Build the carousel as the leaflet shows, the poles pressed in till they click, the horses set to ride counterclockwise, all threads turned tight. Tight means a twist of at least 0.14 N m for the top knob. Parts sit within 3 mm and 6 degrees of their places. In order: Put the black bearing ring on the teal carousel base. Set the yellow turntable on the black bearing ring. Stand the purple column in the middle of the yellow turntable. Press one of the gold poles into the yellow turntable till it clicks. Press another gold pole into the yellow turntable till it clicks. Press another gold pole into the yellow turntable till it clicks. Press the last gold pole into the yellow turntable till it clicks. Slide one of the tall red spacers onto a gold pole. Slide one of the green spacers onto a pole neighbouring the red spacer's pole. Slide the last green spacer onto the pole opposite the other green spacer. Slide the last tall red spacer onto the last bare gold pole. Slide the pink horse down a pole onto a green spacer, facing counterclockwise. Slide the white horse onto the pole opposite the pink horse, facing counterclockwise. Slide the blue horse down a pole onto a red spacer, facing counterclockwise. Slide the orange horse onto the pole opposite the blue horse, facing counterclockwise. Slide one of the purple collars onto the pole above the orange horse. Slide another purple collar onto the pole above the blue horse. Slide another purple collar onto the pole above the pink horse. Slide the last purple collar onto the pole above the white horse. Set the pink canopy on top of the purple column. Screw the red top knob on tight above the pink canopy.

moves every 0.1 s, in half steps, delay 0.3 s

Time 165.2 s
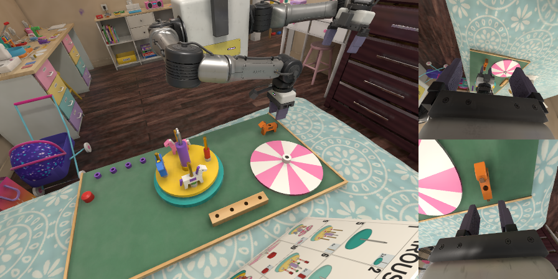C544 R554613397500600500472500596039e476549376 L608566427478597491540500409094e647550501

hold
R490512498
R479524493
R471534491e478510490
R473538491
R485542494
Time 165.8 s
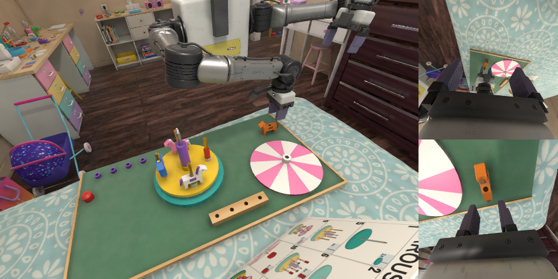C544 R552615396500600500472500596039e474551375 L608566427478597491540500409094e647550501

R494544499500498500490
R500532502
R500518500
hold
hold
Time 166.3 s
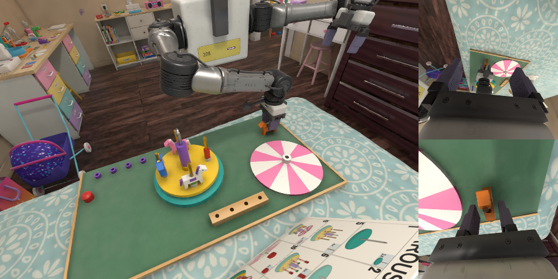C544 R547625395500600500471500596038e472556375 L607566427478597491540500409094e647550502

R500500500500500500480
hold
R500502500
hold
hold
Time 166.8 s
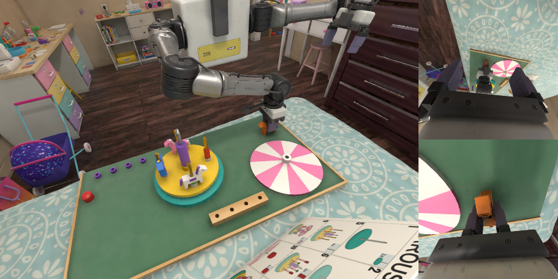C544 R547627395500600500471500596020e472557375 L607566426478597491540500409094e647550502

hold
R496484499
R491466494500504500500
R477460484500514500500
R463464474500524500500
R456468470500530500500e450476487
R456472470500534500500e451474490 Le499496504
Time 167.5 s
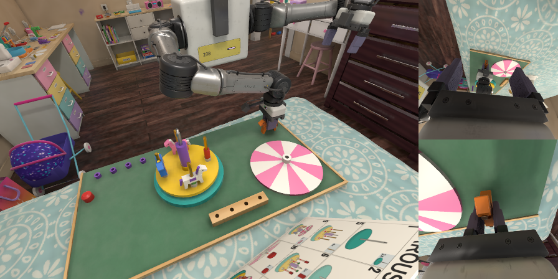C544 R546622394500600500474500596020e468553374 L608566427478597491540500409094e647550502

R458472471500538500500
R457472473502538500500
R458470471500536500500
R458474471500536500500
R460474471500538500500
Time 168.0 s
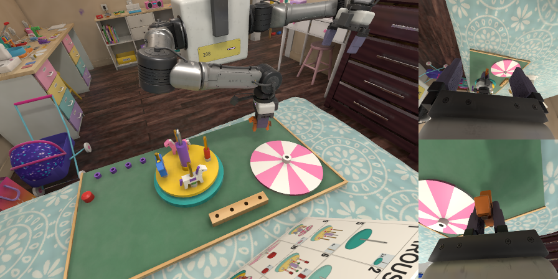C544 R536615387500600500501500600020e458549372 L607566427478597491540500409094e647549502

R460472471500538500500
R460472471500536500500e458478502
R460474471502536500500
R460474471500536500500
R460474471500536500500
